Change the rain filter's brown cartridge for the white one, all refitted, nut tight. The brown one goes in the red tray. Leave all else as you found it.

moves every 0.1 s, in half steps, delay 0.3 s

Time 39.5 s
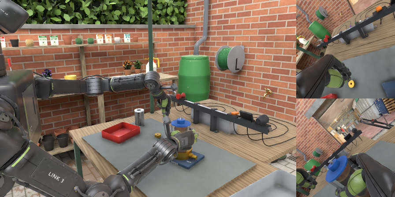C515 R534602481492518598600499508075t515501624i521592625m504592625r488593622l473591608e460605377 L520598523500600500449500414000t515459624i524449626m506449625r490460566l479461560e432559520

R497396497e526474503 L490480515t500529500i499475500m500474500r500500501l500500501
R498386496e537464499 L490476518i498484498m499482499
R498386496e549452491 L493476521m500491499
R497390497e554444488 L493480518
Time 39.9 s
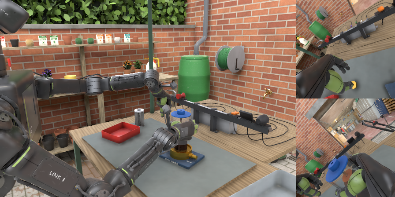C515 R534589481492518598600500508075t515502624i521592625m504592625r487593622l473591609e461605378 L519596526500600500449500414044t515483626i526422628m507425626r490460566l478461559e432559521

R495398493e550442487 L494482513
R487422479e537460474 L494486511
R475452461e524480455 L496488502
R461490437e507508428 L501488477498502496500
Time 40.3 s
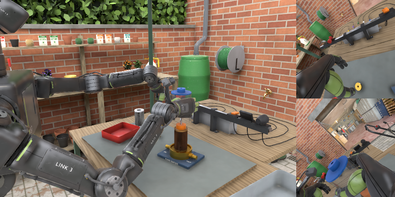C515 R534565481492518598600500508075t515502624i521592625m504592625r487593622l473591609e470595377 L518592531500600500449500414066t515494625i524413626m506412625r490460566l478461560e430556523

R452520419e487532415 L509484451494504492500
R449550417500498500500e468548414 L515480425492506488500
R453564422e455550419 L519472407491508485500
R458576434e449546424 L521470398490508484500
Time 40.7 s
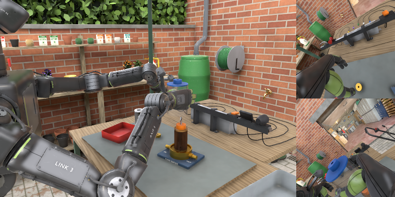C515 R528559471493518598600499507075t515502624i521592625m504592625r487593622l473591609e475591366 L519590529502600499448500415067t515494625i524413626m506412625r490460566l478461560e430556523

R463586444e445542431 L523470397489508485500
R471594453e444536439 L524470398487508484500
R478598461e448530450 L524472398488508483500
R483592473e457522464 L522480401490508484500
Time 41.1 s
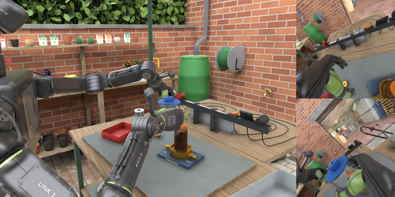C515 R518574455492518598600500508075t515502624i521592625m504592625r487593622l473591609e466602348 L524584509513599491443500418067t515494625i524413626m506412625r490460566l478461560e433556520

R489584485e468516479 L520490410490508487500
R492562494e482508490 L514504436492506488500
R497538497e491504495 L506514464494504492500
R497514500e498502499 L500512484
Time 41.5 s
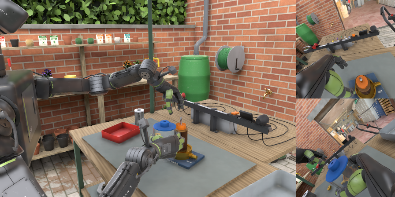C515 R514595448492518598600499508075t515502624i521592625m504592625r487593622l473591609e454609337 L530579486523595482438500421067t515494625i524413626m507412625r490460566l478461560e439557514

Re502500501
R497498500
hold
hold
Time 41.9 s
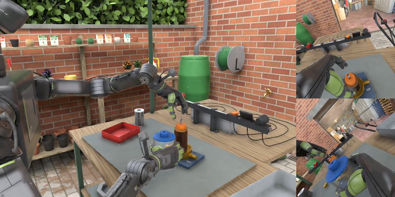C515 R514603447492518598600499508075t515502624i521592625m504592625r487593622l473591609e451611336 L532582479527594478436500423067t515494625i524413626m507412625r490460566l478461560e441559511

hold
hold
L497498503
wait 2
L498498499t500499500m500501500
L503506500t500495500i500504500m500505500
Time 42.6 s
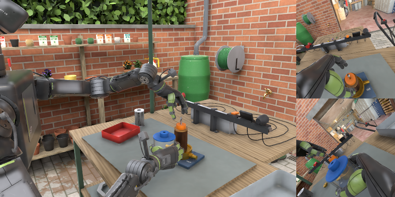C515 R514603447492518598600499508075t515502624i521592625m504592625r487593622l473591609e451611336 L532582479527594478436500423067t515494625i524413626m507412625r490460566l478461560e441560511

L506516502
Rt499533497 L506528502i500504500m500505500
L506536502t500496500i500504500m500505500
L502538501i500504500m500505500
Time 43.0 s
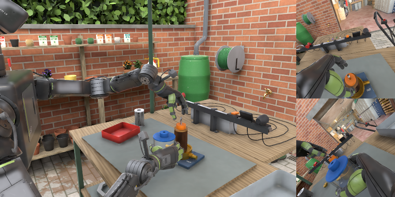C515 R514603447492518598600499508075t515502624i521592625m504592625r487593622l473591609e451611336 L533583479527594478436500423062t515492625i524414626m506415625r490460566l478461560e441560511

L497532500t500496500i500505500m500505500
L497522500t500496500i500505500m500505500
L497516500t500496500i500505500m500505500
Lt500496500i500506500m500505500
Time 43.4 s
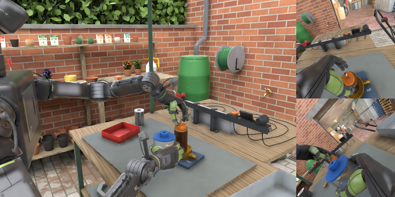C515 R514603447492518598600500508075t515502624i521592625m504592625r487593622l473591609e451611336 L534591480527594478436500423052t515487625i524419626m506421625r490460566l478461560e440564510

Lt500496500i500506500m500505500
Lt500496500i500506500m500505500
Lt500495500i500506500m500501500
Lt499499500i500502500
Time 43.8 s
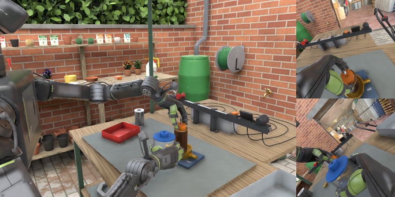C515 R514603447492518598600499508075t515502624i521592625m504592625r487593622l473591609e451611336 L534594480527594478436500423041t515483625i524426626m506427625r490460566l478461560e440566510

Lt500495499i500503499m500503499r500500499l501500499
L497498497t501490498i499505498m500507498r500500497l501500497
hold
Lt501490498i499507499m500507498r500500497
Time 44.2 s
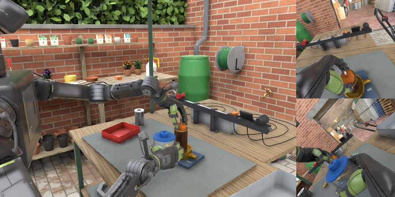C515 R514603447492518598600499508075t515502624i521592625m504592625r487593622l473591609e451611336 L534594480527594478437500423037t515481625i524429626m506428626r490460566l478461560e440566510

Lr500500497l501499497
L497496497
L495496496r500500497
Lt501489498m499507498r500500497l500500498
Lt501488498i499508498m499508498l500500498
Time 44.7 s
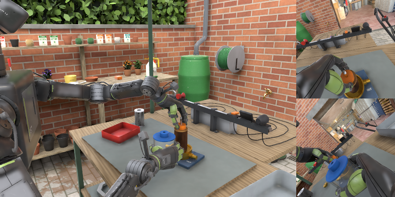C515 R514603447492518598600499508075t515502624i521592625m504592625r487593622l473591609e451611336 L534594480527594478437500423035t515479624i524430626m507429625r490460562l479461557e440566510

Lt501487498i499509498m499509498r500499497l500500498
Lt501486497m500509497l500499498
L497486497
L497464497r500499499
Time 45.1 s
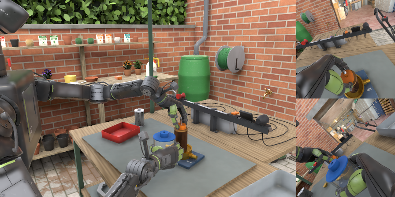C515 R514603448492518598600500508075t515502624i521592625m504592625r487593622l473591609e451611336 L534594480527594478437500423035t515479624i524430626m506428626r490460559l479460553e440566510

L497440497l500499499e508468499
L497422497e511456499
L493422502r499499499
L488438511500496500500t502488498i499507498m500508498
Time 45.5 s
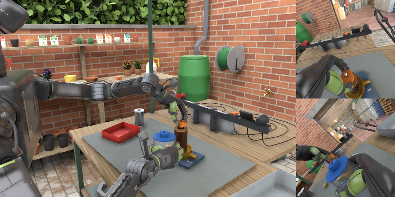C515 R514603448492518598600499508075t515502624i521592625m504592625r487593622l473591609e451611336 L534590480527594478437500423034t515479624i524430626m506429625r490459557l479459552e440565510

L479458535500490500500t502490498i499506498m500506498r499499499
L466472563500486500500i499506499
L455486582500484500500
L449496590500482500500i499505499m500505499r500499500
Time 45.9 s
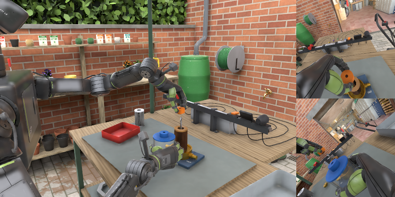C515 R514603447492518598600499508075t515502624i521592625m504592625r487593622l473591609e451611336 L532575481528594478438500422035t516480624i524431625m506429625r490458556l478458551e441557510

L448500592500482500500e448500550
L450502589500482500500
L450506586500482500500
L449510587500482500500
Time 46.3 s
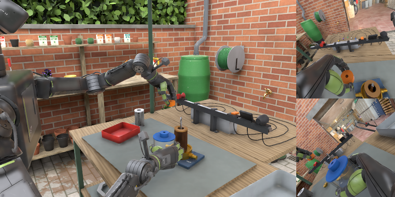C515 R514603447492518598600500508075t515502624i521592625m504592625r487593622l473591609e451611336 L523573500530594482449500414035t516480624i524431626m507429625r490457556l478458551e433557519

L450510589500482500500
L452512587500482500500
L452514587500482500500e446500528
L452514587500482500500e448496525
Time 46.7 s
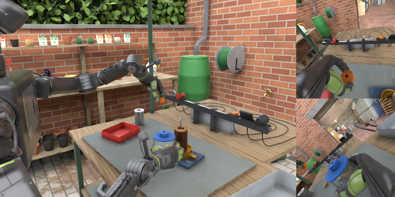C515 R514603447492518598600499508075t515502624i521592625m504592625r487593622l473591609e451611336 L512575520533593486461500408035t516480624i524430625m507429625r490457556l478458551e421558529

L450516586502482501500e448496522
L450520586502482501500t500489498
L452522587500482500500
L453522586500482500500
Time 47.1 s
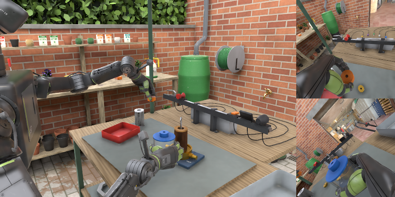C515 R514603448492518598600499508075t515502624i521592625m504592625r487593622l473591609e451610336 L502578540534593491474500404035t516480624i524430625m507429625r490457556l478458551e409558536

L451524584500482500500
L453530583500482500500
L456534578500482500500
L460538571501482498500
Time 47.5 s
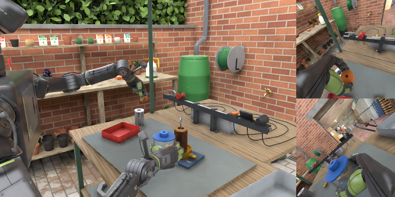C515 R514603448492518598600499508075t515502624i521592625m504592625r487593622l473591609e451610336 L491584560535594495487500401035t516480624i524430625m507429625r490457556l478458551e397558539

L468538554501486498500
L480534530502490501500
L491522511502494501500
L497508500
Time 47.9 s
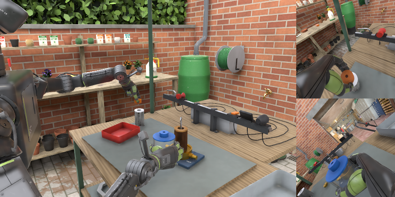C515 R514603448492518598600499508075t515502624i521592625m504592625r487593622l473591609e451610336 L482593577536593500500500400035t516480624i524430625m507429625r490457556l478458551e390559541

hold
hold
hold
hold
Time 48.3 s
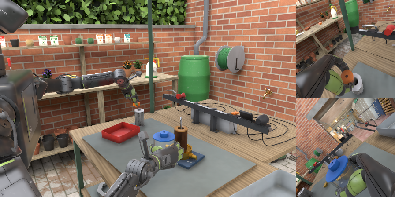C515 R514603448492518598600499508075t515502624i521592625m504592625r487593622l473591609e451610336 L481597580535594502504500400035t516480624i524430625m507429625r490457556l478458551e389561541

hold
L501496496
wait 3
L509504492
L520514488
